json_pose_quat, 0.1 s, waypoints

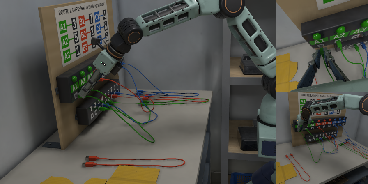R 696 268 217, 67 3 -75, 5 -100 1, 14. Base. Camera 145 1249 570, 32 -89 -32, -95 -31 -7
{"arm": {"position": [0.696, 0.268, 0.217], "rotation": [0.005, -0.934, -0.024, -0.356], "gripper": 0.014}, "base": [0.000, 0.000, 0.000]}

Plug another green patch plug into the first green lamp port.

{"arm": {"position": [0.704, 0.267, 0.218], "rotation": [0.005, -0.933, -0.023, -0.359], "gripper": 0.000}}
